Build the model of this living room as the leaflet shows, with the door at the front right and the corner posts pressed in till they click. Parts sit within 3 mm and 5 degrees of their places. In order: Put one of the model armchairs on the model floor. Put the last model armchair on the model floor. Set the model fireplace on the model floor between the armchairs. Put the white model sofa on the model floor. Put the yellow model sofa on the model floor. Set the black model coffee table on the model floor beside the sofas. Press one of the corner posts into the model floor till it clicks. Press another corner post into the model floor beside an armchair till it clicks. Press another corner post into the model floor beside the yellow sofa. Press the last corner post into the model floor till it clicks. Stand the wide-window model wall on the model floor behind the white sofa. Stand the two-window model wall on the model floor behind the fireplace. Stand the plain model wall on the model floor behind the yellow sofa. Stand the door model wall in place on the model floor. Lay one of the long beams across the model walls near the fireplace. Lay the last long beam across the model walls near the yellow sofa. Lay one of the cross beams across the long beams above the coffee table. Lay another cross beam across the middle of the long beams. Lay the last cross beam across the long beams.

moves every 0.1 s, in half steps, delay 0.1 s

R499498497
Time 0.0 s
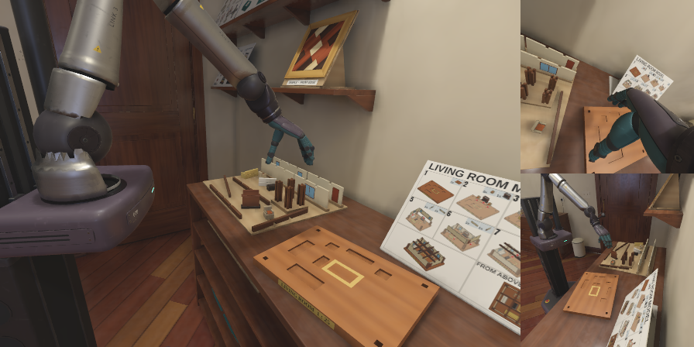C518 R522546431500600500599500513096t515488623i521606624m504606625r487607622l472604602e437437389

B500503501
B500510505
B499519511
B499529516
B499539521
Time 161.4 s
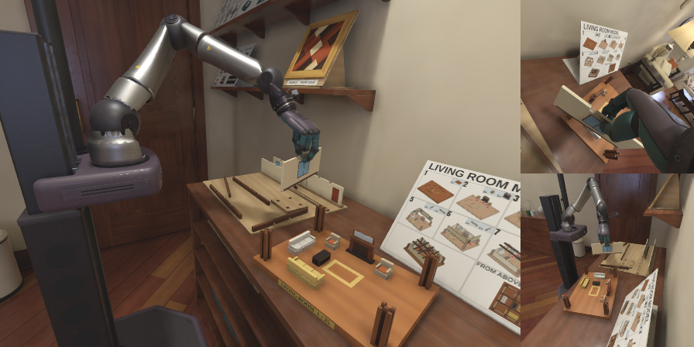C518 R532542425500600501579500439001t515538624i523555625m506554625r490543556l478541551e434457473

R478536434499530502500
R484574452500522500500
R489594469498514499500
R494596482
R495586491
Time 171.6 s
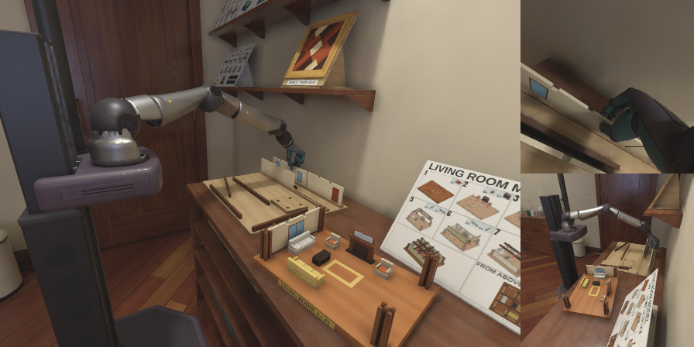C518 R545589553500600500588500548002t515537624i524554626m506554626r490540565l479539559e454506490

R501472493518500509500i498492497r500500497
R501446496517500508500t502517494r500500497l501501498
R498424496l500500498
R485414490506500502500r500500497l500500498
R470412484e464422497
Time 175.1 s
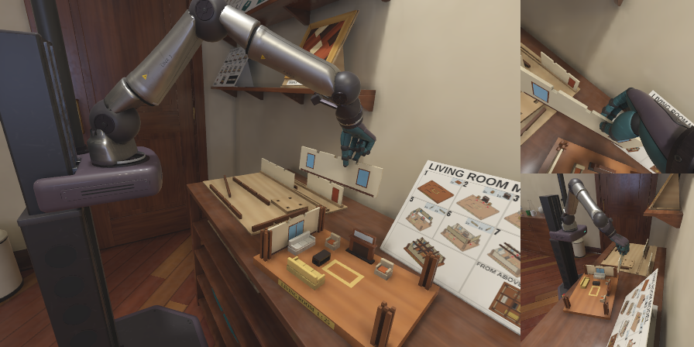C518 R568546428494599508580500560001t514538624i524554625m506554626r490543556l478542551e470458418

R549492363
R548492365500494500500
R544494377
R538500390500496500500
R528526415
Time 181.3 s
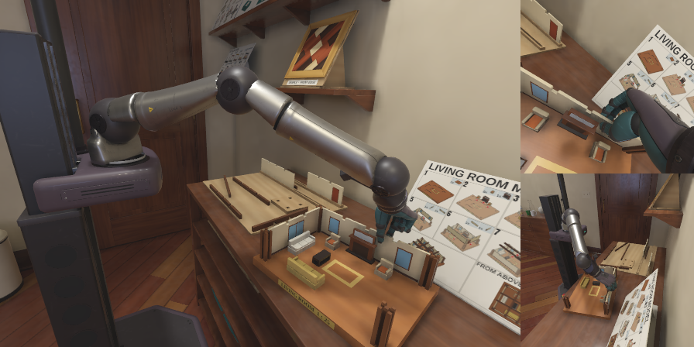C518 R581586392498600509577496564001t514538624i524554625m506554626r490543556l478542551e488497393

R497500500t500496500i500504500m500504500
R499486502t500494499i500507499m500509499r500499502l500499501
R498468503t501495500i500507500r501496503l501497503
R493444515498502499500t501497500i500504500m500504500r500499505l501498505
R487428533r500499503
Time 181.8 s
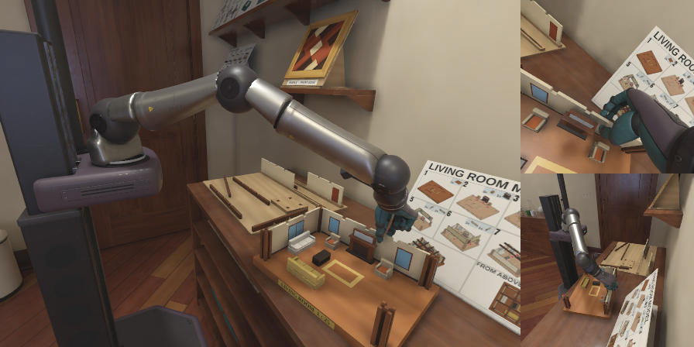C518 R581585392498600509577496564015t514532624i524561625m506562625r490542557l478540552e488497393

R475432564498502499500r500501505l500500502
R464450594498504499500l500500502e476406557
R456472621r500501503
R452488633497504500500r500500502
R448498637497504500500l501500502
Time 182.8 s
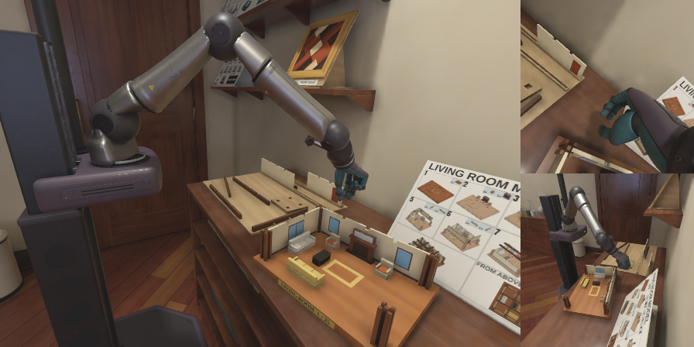C518 R566574435499600506580497559017t515531624i524562625m506563626r490540566l479539559e479469413

R447502639
R448502640498504499500
R447504639497504500500
R448502640497504500500
R450504638497506500500
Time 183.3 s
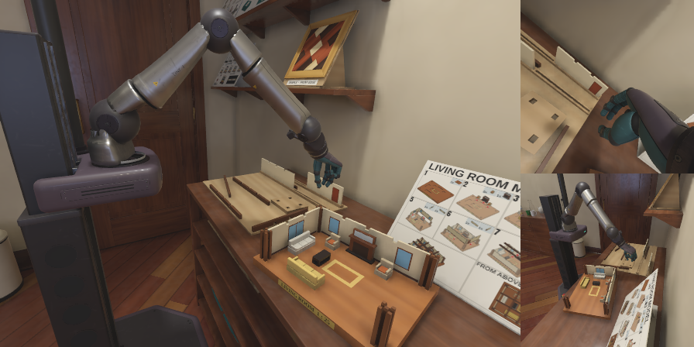C518 R556575462500600505582497557017t515531624i524562625m506563626r490540566l479539559e474463427

R450502638
R450502638498506499500
R450502638
R448502640498504499500
R448504640497504500500
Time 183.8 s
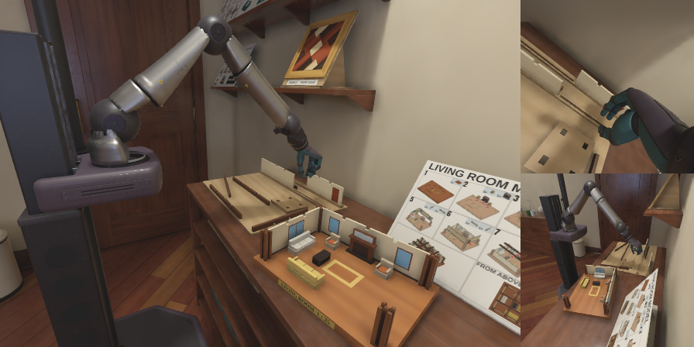C518 R547576490500600504584498554017t515531624i524562625m506563626r490540566l479539559e468462446

R450502638497506500500e421532646
R450502638e411542646
R450502638498504499500e407554638
R448502640498504499500e404562625
R448502640497506498500
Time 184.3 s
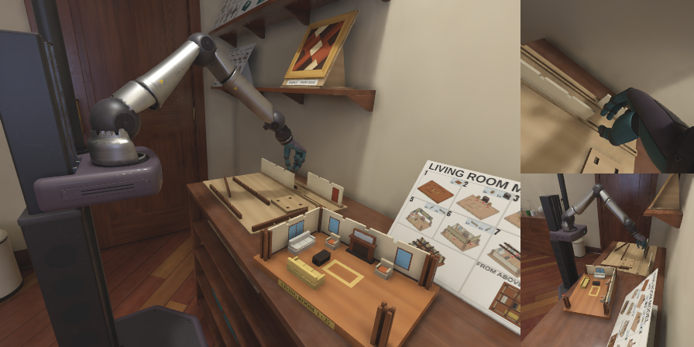C518 R537577517500600502586499551017t515531624i524562625m506563626r490540566l479539559e453468472

R450500638
R451502634498506499500
R454502627
R458506609497504500500
R465510590
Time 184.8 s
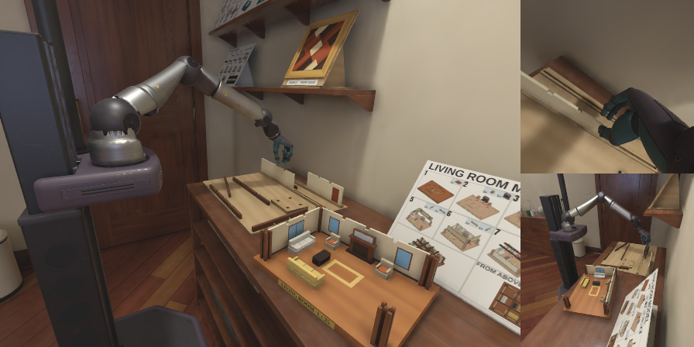C518 R528578544500600500588500548017t515531624i524562625m506563626r490540566l479539559e436483492

R476514560
R487516533
R493512512
R498506503
hold
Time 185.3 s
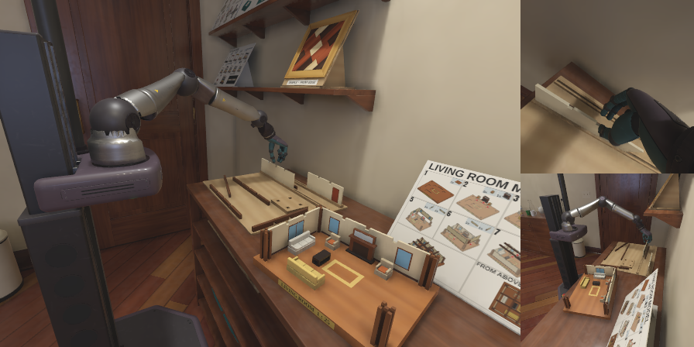C518 R524580554500600499588501548017t515531624i524562625m506563626r490540566l479539559e431493497

R498500499
hold
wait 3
R501498493
hold
hold
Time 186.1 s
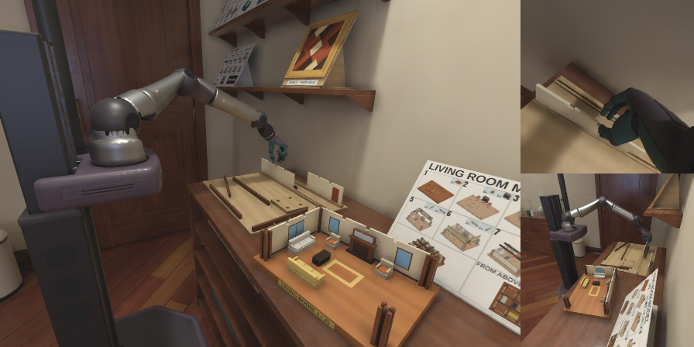C518 R524581554500600499588500548017t515531624i524562625m506563626r490540566l479539559e431493498

hold
hold
R500508497503502500500
R501520496
R499534494
R501542496t500504500i500496500m500494499
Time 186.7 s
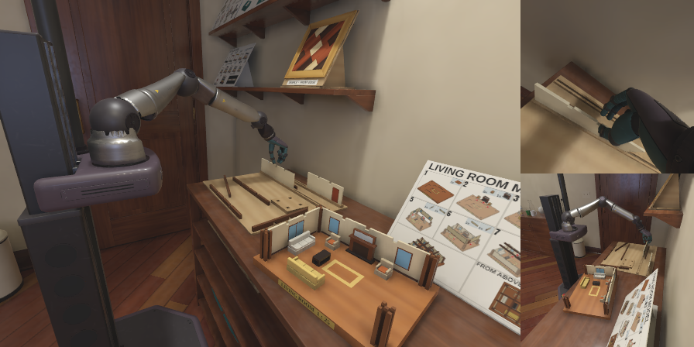C518 R524582554500600500588500547017t515531624i524562625m506563626r490540566l479539559e431493497

R500540497
R500532497t500504500i500495500m500495500
Rt500504500i500495500m500496500
Rt500504500i500495500m500496500
Rt500504500i500495500m500495500
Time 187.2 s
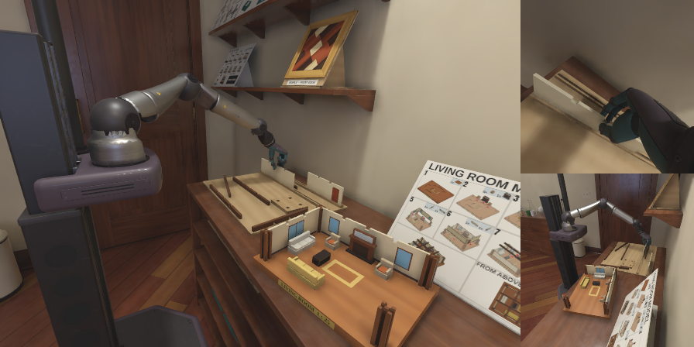C518 R524589553500600500588500547006t515535624i524557625m506556625r490540566l479539559e433497498

Rt500501500i500496500m501500500
Rt500506498i499498499m500498499r500500499
Rt501512496i498496498m500496497r500500497l500500498
R500488497t502515494i498495497m499494496l501500497
R500472497t502514495i499494497r500500497e490492500
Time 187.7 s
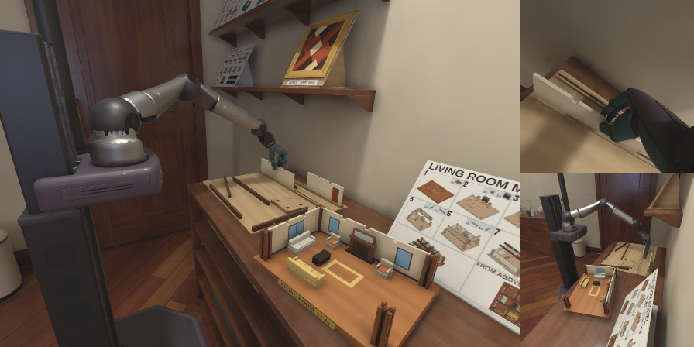C518 R524590553500600500588500547002t515537624i524554626m506554625r490540565l479539559e433497498

R500450497i499493497m499493497r500500497l501501497
R498436496r500500497
R499440494r500500497l500500498
R498454486r500500497l500500498
R500466467500498500500
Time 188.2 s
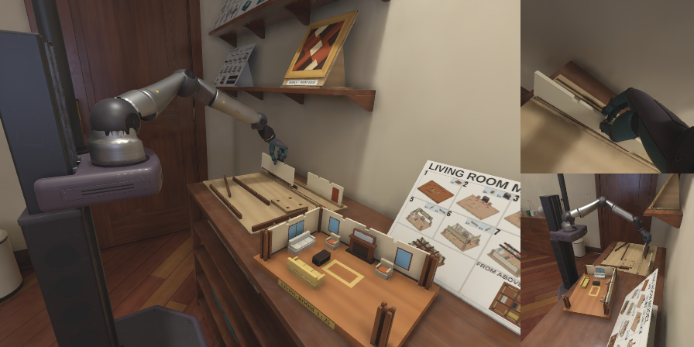C518 R524583553500600500588500547001t515538624i524554625m506554625r490540561l479540555e431493497

R501472440r500501498l500501498
R503472406500496500500
R501470382
R502466364500496500500r499501499l500501499
R502466359500496500500e540394414
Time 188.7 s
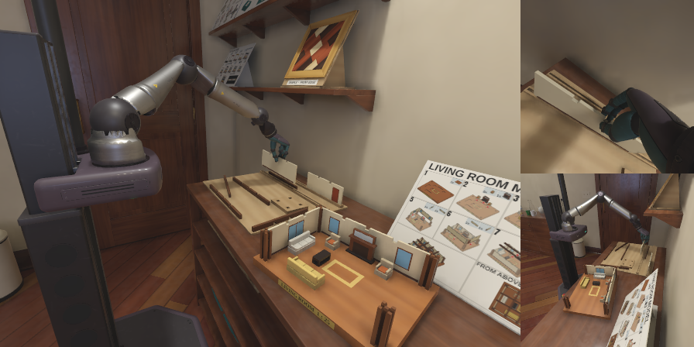C518 R525576541500600500588499548001t515538624i524554625m506554625r491541558l479541552e432480492

R501466356500496500500e545398403
R501466356500496500500r500501499e548406390
R501466356499496502500e551412380
R501464356499494502500e547420372
R501464356e543430368
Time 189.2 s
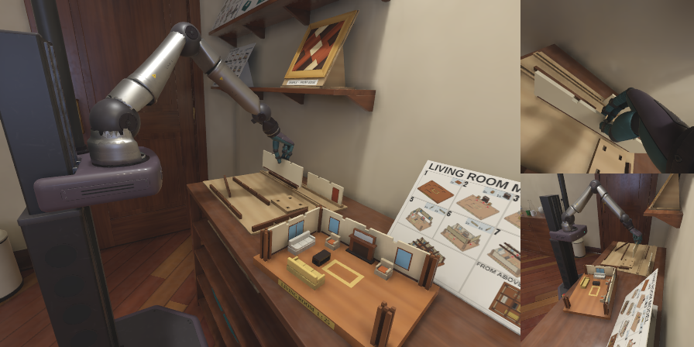C518 R526570513500600501587499550001t515538624i524554625m506554625r490542556l478541551e442459472

R503464354500494500500e535438365
R503464354
R503464354500496500500
R501466356500496500500
R503466357500494500500
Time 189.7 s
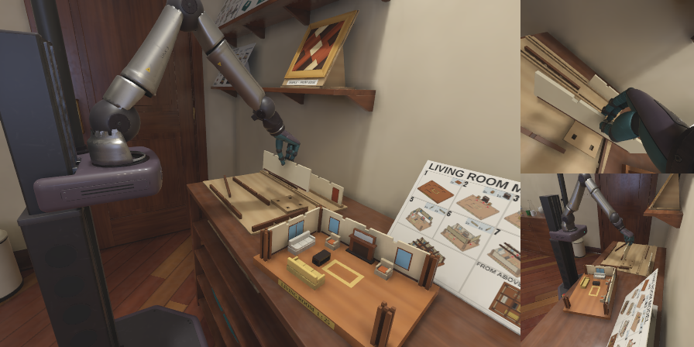C518 R527564488500600500585500553001t515538624i524554625m506554625r490542556l478541551e449447445

R504466356
R504466356500496500500
R503466354500496500500e479480430
R501466356500496500500
R501466356500496500500
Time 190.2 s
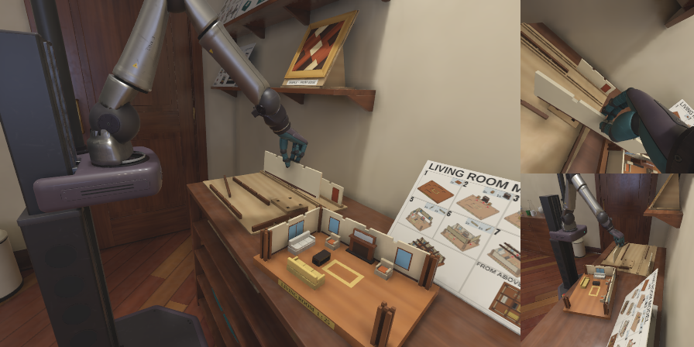C518 R528557457500600500583499555001t515538624i524554625m506554625r490542556l478541551e447441425

R501466356500496500500
R501466356500496500500
R503466354500496500500
R504466356500496500500
R503466357499496502500
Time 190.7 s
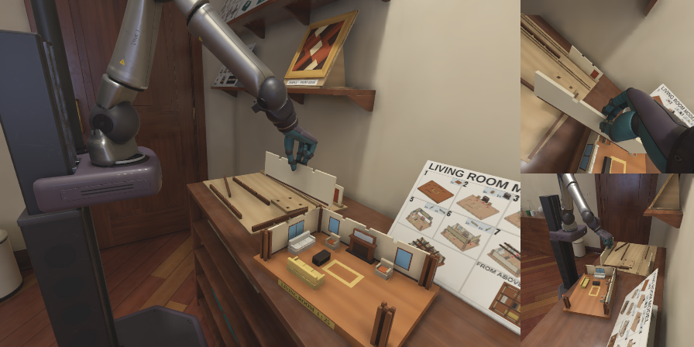C518 R529551432501600500582499558001t515538624i524554625m506554625r490542556l478541551e443439415

R501466356499496502500
R501466356499496502500
R501468356500496500500
R500472358500496500500
R502482359500496500500
